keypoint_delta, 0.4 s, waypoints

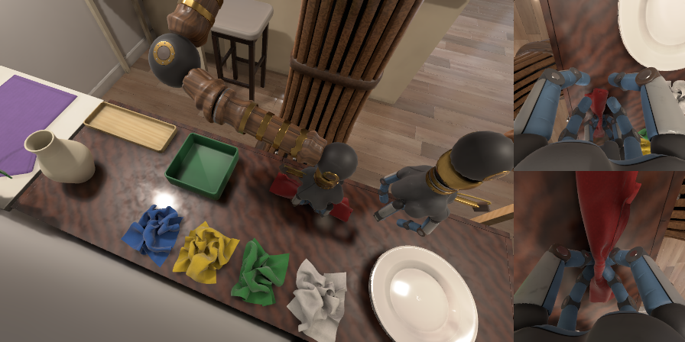R 190 721 282, 4 99 9, 93 -7 36, 12, tips 0 -17 173, 15 2 173, 0 15 172, -15 -3 173. L 379 616 209, 0 100 0, 40 0 -92, 50, tips 0 35 178, 35 0 179, 0 -35 179, -35 0 178. Base. Camera 745, 2 88 47, 100 -2 0

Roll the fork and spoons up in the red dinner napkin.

R500502499510499505488500497t500504499i492498496m500493497r509503496 L500500500498500504502500495t500500500i500500500m500500500r500500500 B500500500
